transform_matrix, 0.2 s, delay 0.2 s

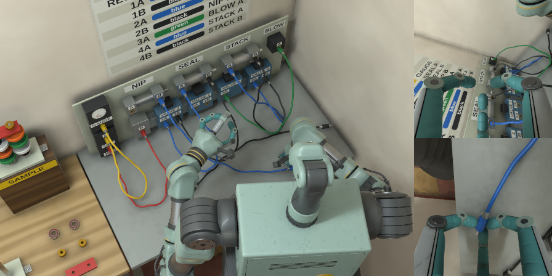R 442 -111 19, 0 0 -100, 100 1 0, 13, tips 0 -18 131, 11 7 131, -10 6 130. L 469 125 319, 81 -59 0, -44 -59 -68, 29, tips 0 23 133, 20 -11 132, -19 -11 132. Base. Camera -454 222 1761, 51 -2 -86, -5 -100 -1
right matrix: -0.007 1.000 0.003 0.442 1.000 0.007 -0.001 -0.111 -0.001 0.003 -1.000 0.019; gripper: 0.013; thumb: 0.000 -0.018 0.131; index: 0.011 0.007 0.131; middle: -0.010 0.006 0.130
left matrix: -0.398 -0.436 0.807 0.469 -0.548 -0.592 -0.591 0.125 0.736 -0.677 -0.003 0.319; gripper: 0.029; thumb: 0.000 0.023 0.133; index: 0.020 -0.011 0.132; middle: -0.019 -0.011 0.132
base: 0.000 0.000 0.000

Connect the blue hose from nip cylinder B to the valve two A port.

right matrix: -0.186 0.980 0.076 0.472 0.981 0.180 0.076 -0.080 0.061 0.089 -0.994 0.101; gripper: 0.000; thumb: 0.000 -0.011 0.127; index: 0.008 -0.001 0.127; middle: -0.007 0.002 0.127
left matrix: -0.399 -0.436 0.807 0.469 -0.548 -0.592 -0.591 0.124 0.735 -0.678 -0.002 0.318; thumb: 0.000 0.023 0.132; index: 0.020 -0.011 0.133; middle: -0.020 -0.011 0.133
